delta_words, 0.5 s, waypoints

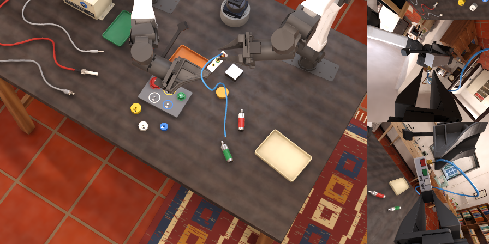R 43 1495 818, 88 14 -45, -4 -93 -36, 21. L 89 1446 850, -98 19 6, 2 39 -92, 23. Camera 1799, -1 91 41, 100 1 0

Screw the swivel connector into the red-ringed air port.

R left 15 up 21 away 35 cw 31 tipleft 12 close 10 L right 2 up 2 away 4 tipaway 1 ccw 38 tipright 20
